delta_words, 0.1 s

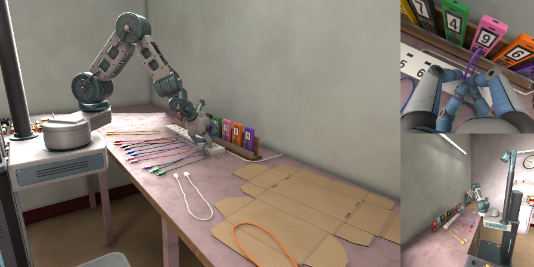R 43 364 1087, 47 75 47, 35 33 -88, 16, tips 0 -25 157, 9 0 149, 0 10 152, -7 0 150. Base. Camera 416, 0 30 95, 100 -1 0

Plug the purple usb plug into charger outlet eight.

R down 6 tipaway 0 close 15t500528484i478500485m500473479r524500481 B500500500
